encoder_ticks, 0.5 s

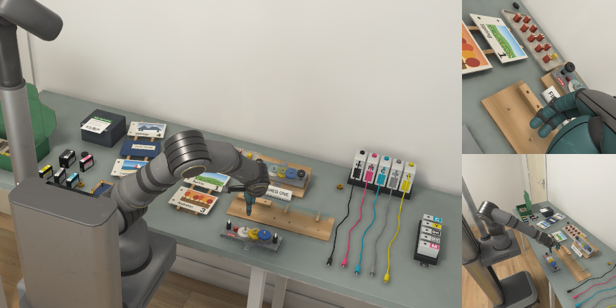R joints 99 35 57 118 9 23 -72, 392 -234 85, 0 0 -100, 98 20 0, 40, tips 13 13 105, 20 66 105, 5 66 105. Torso joints 534. Base. Camera -894 -551 1166, 79 24 -56, 33 -94 7
3180,2450,2701,3392,2149,2314,1234,40,13,13,105,20,66,105,5,66,105,534,0,0,2048

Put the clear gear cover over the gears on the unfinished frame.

2893,2610,2486,2980,2078,2429,1387,40,13,13,105,20,66,105,5,66,105,534,0,0,2048
